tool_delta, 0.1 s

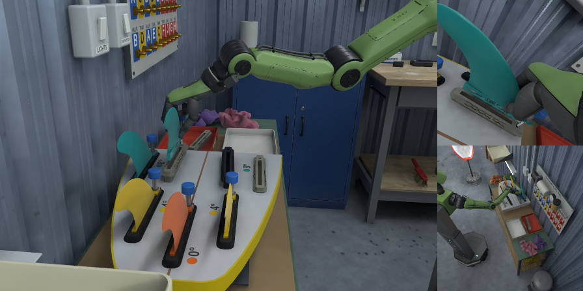R -93 306 865, -17 99 0, -98 -17 9, 0, tips 14 39 123, 23 55 125, 6 54 125, -10 44 56. Base. Camera 485, 0 36 93, 100 -1 0

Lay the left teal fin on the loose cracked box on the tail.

R500499502500500500499t508545470i494472483m498475483r500500500 B500500500
